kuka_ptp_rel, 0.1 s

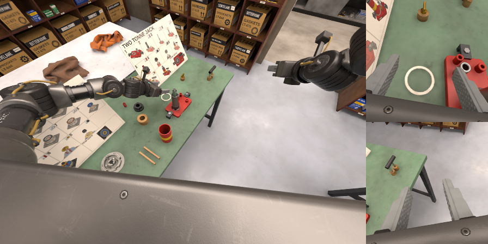R joints 116 51 -118 128 -55 -42 -25, 591 -303 323, 80 4 -59, 5 -100 0, 44. L joints 62 43 -88 93 -15 -22 -100, 664 185 100, 66 -45 -59, -56 -83 0, 76. Torso joints 740. Base. Camera 117 7 669, 51 5 -86, 11 -99 0

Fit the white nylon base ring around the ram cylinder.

R: PTP_REL {A1 0.04, A2 -0.03, A3 -0.01, A4 0.06, A5 -0.06, A6 -0.02, A7 0.10}
L: PTP_REL {A1 -0.98, A2 -0.48, A3 -0.25, A4 -1.31, A5 1.24, A6 0.68, A7 -0.93}
